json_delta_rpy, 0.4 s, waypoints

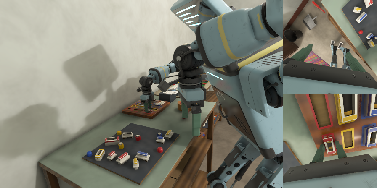R 457 -410 45, 0 0 -100, -57 -82 0, 35. L 345 259 268, 0 0 -100, 0 -100 0, 110. Base. Camera 488 774 539, 1 -95 -30, -100 2 -9

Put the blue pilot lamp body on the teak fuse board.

{"right": {"position": {"x": -3.9, "y": 32.3, "z": 49.0}, "rotation": {"roll": 0.1, "pitch": 0.4, "yaw": -1.5}, "grip": 0.35}, "left": {"position": {"x": 0.0, "y": 0.0, "z": -0.1}}, "base": {"forward": -0.1, "left": -0.1, "turn_left": 0.0}}
